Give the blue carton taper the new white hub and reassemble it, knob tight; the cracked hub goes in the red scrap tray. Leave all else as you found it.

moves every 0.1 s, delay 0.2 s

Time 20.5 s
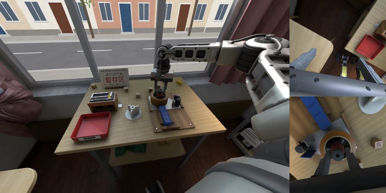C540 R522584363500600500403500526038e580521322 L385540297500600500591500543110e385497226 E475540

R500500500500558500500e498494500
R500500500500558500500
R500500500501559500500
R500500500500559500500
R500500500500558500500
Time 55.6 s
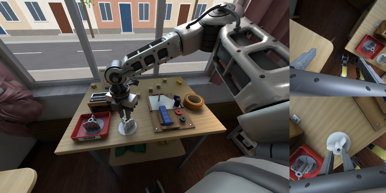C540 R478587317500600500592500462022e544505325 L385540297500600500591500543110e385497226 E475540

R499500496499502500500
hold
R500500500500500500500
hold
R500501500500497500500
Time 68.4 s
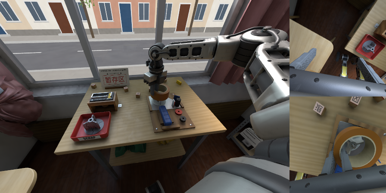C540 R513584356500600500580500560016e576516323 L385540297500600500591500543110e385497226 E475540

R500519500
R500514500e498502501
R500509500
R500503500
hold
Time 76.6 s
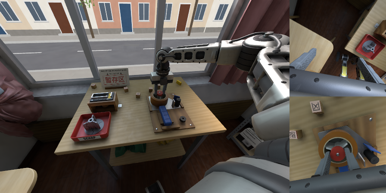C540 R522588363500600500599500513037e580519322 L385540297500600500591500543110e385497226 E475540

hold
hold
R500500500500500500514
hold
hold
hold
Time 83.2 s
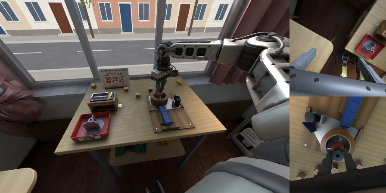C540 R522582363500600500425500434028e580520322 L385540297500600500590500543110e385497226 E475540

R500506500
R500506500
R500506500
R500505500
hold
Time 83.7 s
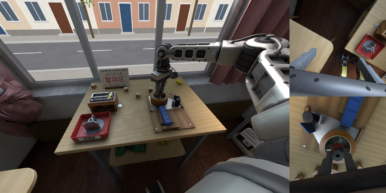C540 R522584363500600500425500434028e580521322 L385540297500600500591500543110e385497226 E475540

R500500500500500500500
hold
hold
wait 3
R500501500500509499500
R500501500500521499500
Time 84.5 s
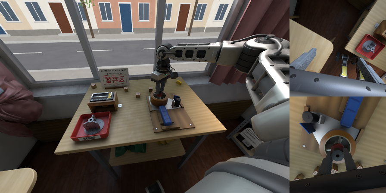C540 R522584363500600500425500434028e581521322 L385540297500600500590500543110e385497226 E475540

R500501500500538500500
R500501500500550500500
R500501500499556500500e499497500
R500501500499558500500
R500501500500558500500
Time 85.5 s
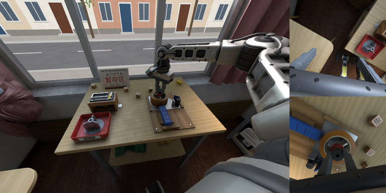C540 R522584363500600500433500574028e580519322 L385540297500600500591500543110e385497226 E475540

R500501500500558500500
R500501500500558500500e500496499
R500501500500558500500
R500501500500558500500
R500501500500558500500
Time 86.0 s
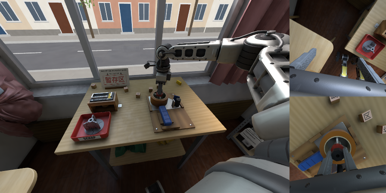C540 R522584363500600500532500595028e580518322 L385540297500600500590500543110e385497226 E475540

R500501500500558500500e499494499
R500501500500558500500
R500501500500558500500
R500501500501558500500
R500501500500558500500
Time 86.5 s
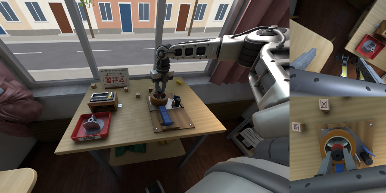C540 R522584363500600499598500518028e579516322 L385540297500600500590500543110e385497226 E475540

R500501500500558500500e498495500
R500501500500557500500
R500501500500557500500
R500501500500558499500
R500501500500558499500e497493499
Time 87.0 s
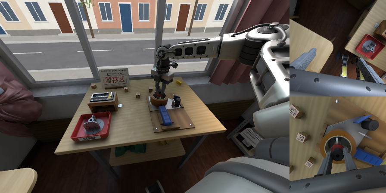C540 R522585363500600500564500424028e579514321 L385540297500600500591500542110e385497226 E475540

R500501500500554500500
R500501500500535499500
R500501500500513499510
hold
R500501500500496500500
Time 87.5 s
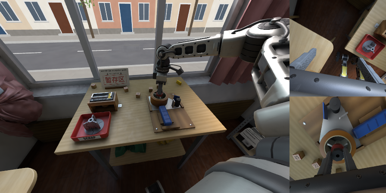C540 R522584363500600500478500403028e578512321 L385540297500600500590500543110e385497226 E475540

R500500500500476500500
R500500500500454500500
R500499500500444500500
R501500500500442500500
R500500500500442500500e501502500
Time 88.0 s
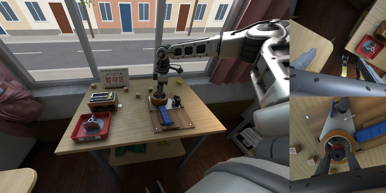C540 R522585363500600500509500400038e578513321 L385540297500600500591500543110e385497226 E475540

R500500500500442500500
R500500500500441500500
R500500500500441500500
R500500500500442500500e501502500
R500500500500442500500
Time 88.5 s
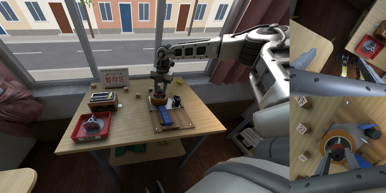C540 R522585363500600500592500460038e579515321 L385540297500600500591500543110e385497226 E475540

R500500500500441500500
R500500500500441500500
R500500500500442500500e501502500
R500500500500442500500
R500500500500441500500
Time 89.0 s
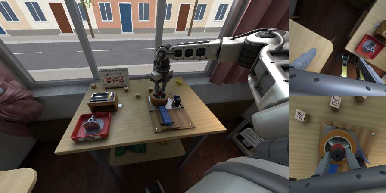C540 R522585363500600500579500562038e580517322 L385540297500600500591500543110e385497226 E475540

R500501500500441500500
R500500500500442500500e500501500
R500500500499442500500
R500499500500442500500
R500500500500441500500
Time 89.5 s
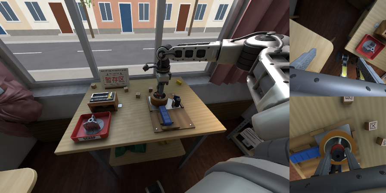C540 R522585363500600500484500599038e580519322 L385540297500600500590500543110e385497226 E475540

R500501500500441500500e499501501
R500500501500446500500
R500499500500466500500
R500500500500487500500
hold
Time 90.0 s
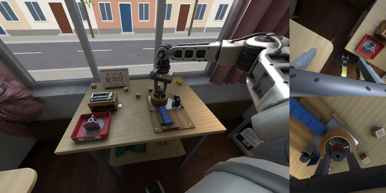C540 R522585363500600500406500535038e580520322 L385540297500600500591500542110e385497226 E475540

hold
hold
hold
R500500500500500500480
hold
hold
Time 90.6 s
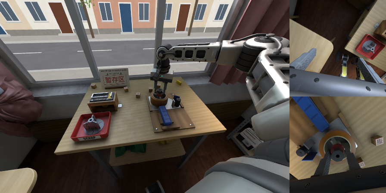C540 R522585363500600500403500524038e580520322 L385540297500600500591500543110e385497226 E475540

hold
R500500500500513500500
R500500500500535500500
R500500500500552500500
R500500500500558500500e498494500
R500500500500559500500
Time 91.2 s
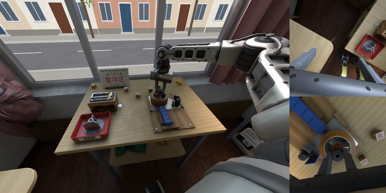C540 R522585363500600500411500546028e580520322 L385540297500600500590500543110e385497226 E475540

R500500500500558500500
R500500500500558500500
R500500500500559500500
R500500500500559500500e500496499
R500500500500558500500
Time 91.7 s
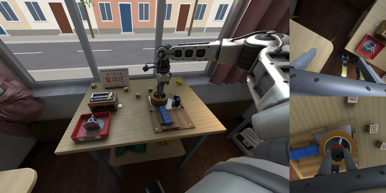C540 R522585363500600500497500600028e580519322 L385540297500600500591500543110e385497226 E475540

R500500500500558500500
R500500500500559500500
R500500500500559500500e498495500
R500500500500559500500
R500500500500559500500
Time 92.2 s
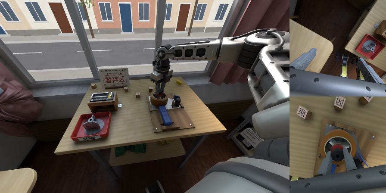C540 R522585363500600500586500551028e580517322 L385540297500600500590500543110e385497226 E475540

R500500500500558500500
R500500500500558500500e497494500
R500500500500559500500
R500500500500559500500
R500500500500558500500
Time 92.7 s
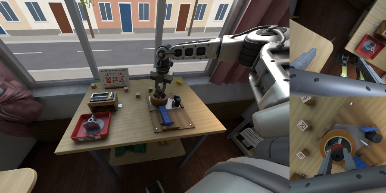C540 R522585363500600500586500449028e579515321 L385540297500600500591500543110e385497226 E475540

R500500500500558500500
R500500500500559500500e498493499
R500500500500546500500
R500500500500523500500
R500500500500506500510
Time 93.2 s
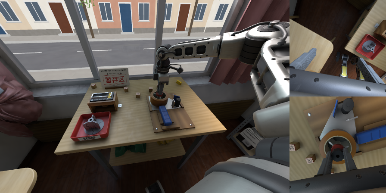C540 R522585363500600500496500400028e578513321 L385540297500600500590500543110e385497226 E475540

hold
R500500500500500500500
hold
R500500500500487500500
R500500500500464500500
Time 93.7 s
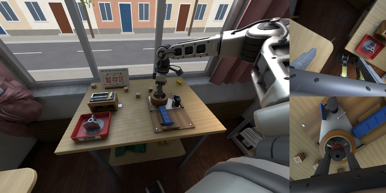C540 R522585363500600500476500403038e578512321 L385540297500600500591500543110e385497226 E475540

R500500500500448500500
R501500500500443500500
R500500500500442500500
R500500500500441500500e500501500
R500501500500441500500
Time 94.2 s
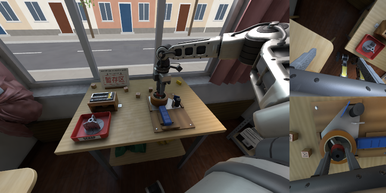C540 R522585363500600500539500408038e579514321 L385540297500600500591500543110e385497226 E475540

R500500500500442500500
R500500499500442500500
R500500500500442500500
R500500500500441500500e501502500
R500500500500441500500
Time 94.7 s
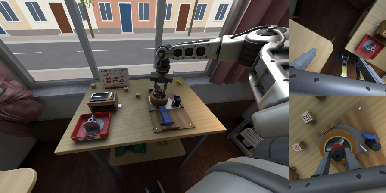C540 R522585363500600500600500491038e579516322 L385540297500600500590500543110e385497226 E475540

R500500500500442500500
R500500500500442500500
R500500500500442500500e500500500
R500500500500441500500
R500500500500441500500
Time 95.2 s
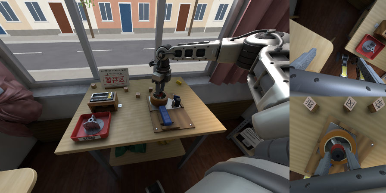C540 R522585363500600500556500583038e580518322 L385540297500600500591500543110e385497226 E475540

R500500500500442500500
R500500500500442500500
R500500500499441500500e500501500
R500500500499441500500
R500500501500442500500
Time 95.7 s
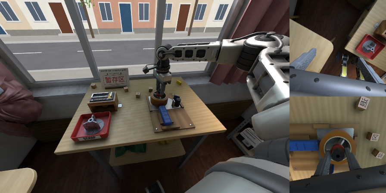C540 R522585363500600500454500589038e580520322 L385540297500600500591500543110e385497226 E475540

R500501500500455500500
R500500500500477500500
hold
hold
R500500500500500500480
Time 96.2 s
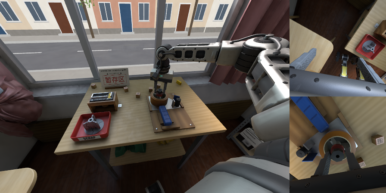C540 R522585363500600500403500525038e580521322 L385540297500600500590500543110e385497226 E475540

hold
hold
hold
R500500500500504500500
R500500500500524500500
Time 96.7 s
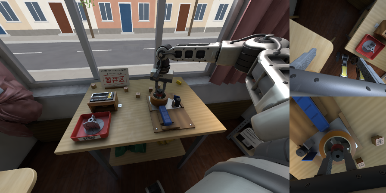C540 R522585363500600500403500524028e580521322 L385540297500600500591500543110e385497226 E475540

R500500500500546500500e499496500
R500500500500556500500
R500500500500558500500
R500500500500559500500
R500500500500559500500e498495500
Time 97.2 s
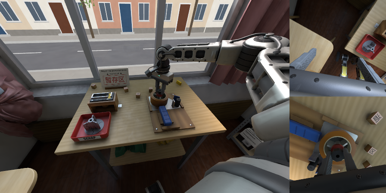C540 R522585363500600500438500578028e580520322 L385540297500600500591500543110e385497226 E475540

R500500500500558500500
R500500500500558500500
R500500500500559500500
R500500500500559500500e498495500
R500500500500559500500
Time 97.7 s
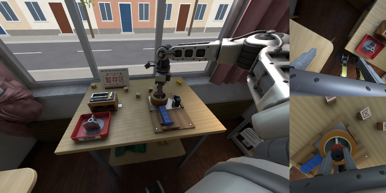C540 R522585363500600499539501592028e580518322 L385540297500600500590500543110e385497226 E475540

R500500500500558500500
R500500500500558500500
R500500500500559499500
R500500500500559499500e497494500
R500500500500558500500
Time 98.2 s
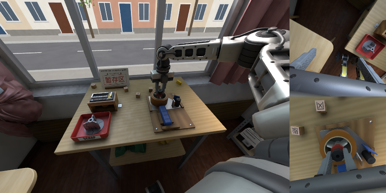C540 R522585363500600500599500510028e579517322 L385540297500600500590500543110e385497226 E475540

R500500500500558499500
R500500500500559499500
R500500500500559500500e497494500
R500500500500559500500
R500500500500558500500
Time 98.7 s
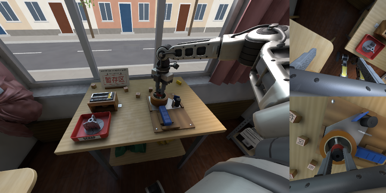C540 R522585363500600500556500417028e579515321 L385540297500600500591500543110e385497226 E475540

R500500500500554500500
R500500500500535500500
R500500500500514500510
hold
hold
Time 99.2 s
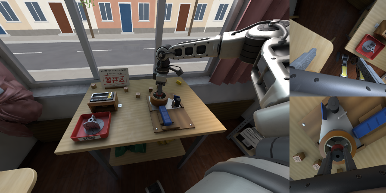C540 R522585363500600500476500403029e578513321 L385540297500600500591500543110e385497226 E475540

hold
R500500500499496500500
R500500500499476500500
R500500500500454500500e500500500
R500500500500444500500
R500500499500442500500
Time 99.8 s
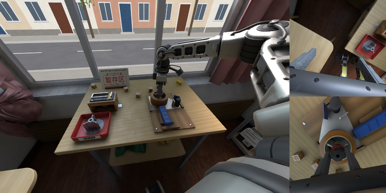C540 R522585363500600499489499401038e578513321 L385540297500600500591500543110e385497226 E475540

R500501500500442500500
R500500500500441500500
R500500500500441500500
R500500500500442500500e501502500
R500500500500442500500
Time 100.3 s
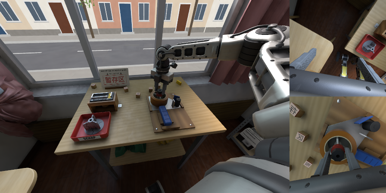C540 R522585363500600499581500441038e579515322 L385540297500600500591500543110e385497226 E475540

R500500500500441501500
R500500500500441501500
R500500500500442500500e500501500
R500500500500442500500
R500500500500442500500
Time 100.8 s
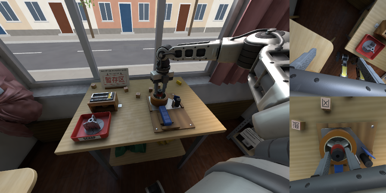C540 R522585363500600500590501543038e580518322 L385540297500600500591500543110e385497226 E475540

R501500500500442500500
R500500500500441500500
R500500500500441500500e500500500
R500500500500441500500
R499500500500442500500
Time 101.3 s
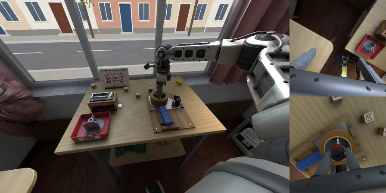C540 R522585363500600500506500600038e580519322 L385540297500600500590500543110e385497226 E475540

R500500500500442500500
R501500500500442500500
R500500500500445500500e500500500
R500500500500465500500
R500500500500487500500
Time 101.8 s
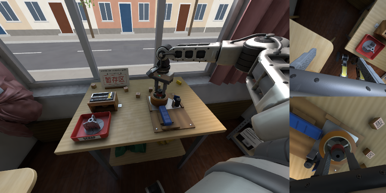C540 R522585363500600500415500553038e580520322 L385540297500600500591500543110e385497226 E475540

R500500500
hold
hold
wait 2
R499500501
hold
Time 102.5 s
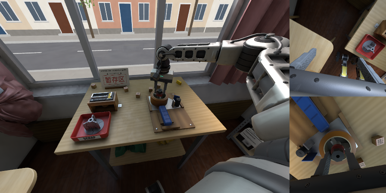C540 R522585363500600500403500525038e580520322 L385540297500600500591500543110e385497226 E475540

hold
hold
R500500500500500500480
hold
hold
hold
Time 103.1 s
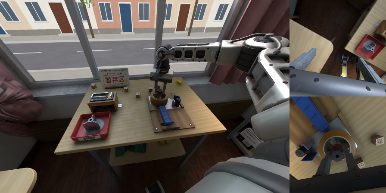C540 R522585363500600500403500525028e580520322 L385540297500600500591500543110e385497226 E475540

R500500500500512500500
R500500500500533500500
R500500500500549500500
R499500500500554500500
R499500500500555500500e498495500
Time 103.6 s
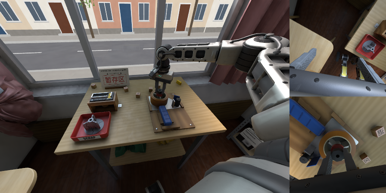C540 R522585363500600500416500553028e580520322 L385540297500600500591500543110e385497226 E475540

R499500500500555500500
R499500500500555500500
R499500500500555500500
R499500500500555500500
R499500500500555500500e498495500
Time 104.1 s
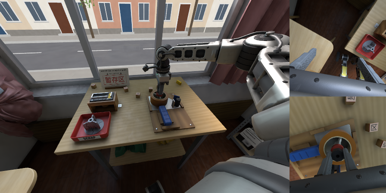C540 R522585363500600500500500600028e580519322 L385540297500600500591500543110e385497226 E475540

R499500500500555500500
R499500500500555500500
R499500501500555500500
R499500501500555500500e498495500
R499500501500555500500
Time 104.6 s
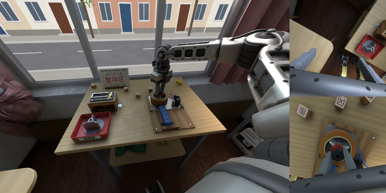C540 R522585363500600500585500553028e579518322 L385540297500600500591500543110e385497226 E475540

R500500501500555500500
R500500501500555500500
R500500501500556500500
R500500501500549500500e497494500
R500500501500536500500
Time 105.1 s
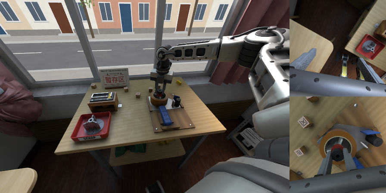C540 R522585363500600500590500457028e579516322 L385540297500600500591500543110e385497226 E475540

R500500500500527500500
R500500500500525499500
R499500500500524499500
R500500500500524500500
R500500500500520500500
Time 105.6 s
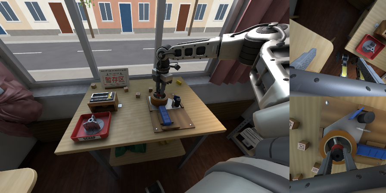C540 R522585363500600500550500414028e578514321 L385540297500600500590500543110e385497226 E475540

hold
hold
hold
R499500500500502500517
hold
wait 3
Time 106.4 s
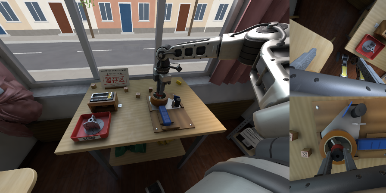C540 R522585363500600500532500405028e578514321 L385540297500600500591500543110e385497226 E475540

hold
R501492500
R501478500
R505464498500496500500
R514455495500488500500
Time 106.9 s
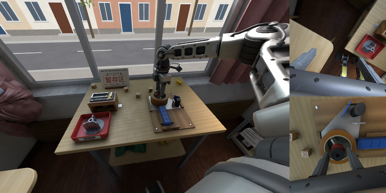C540 R522584363500600500530500405045e578514321 L385540297500600500591500543110e385497225 E475540

R528458490500477500500
R542472486500465499500
R545486485500462499500e536505477
R537493487499468500500e529508480
R525496491499478500500
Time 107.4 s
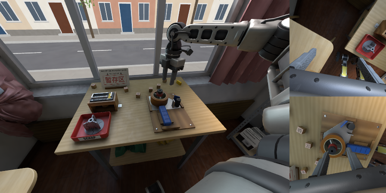C540 R533565359500600500559500419045e589510314 L385540297500600500591500543110e385497226 E475540

R515498495500487499500
R507499498500493499500
R502500499
R500500500
hold
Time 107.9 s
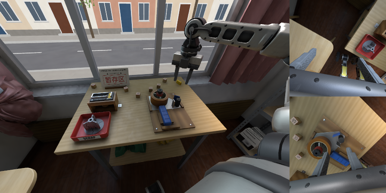C540 R545562355500600500584500446045e599513308 L385540297500600500590500543110e385497226 E475540

hold
hold
hold
hold
hold
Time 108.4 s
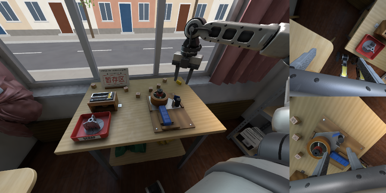C540 R545562355500600500585500447045e599513308 L385540297500600500591500543110e385497226 E475540

hold
hold
hold
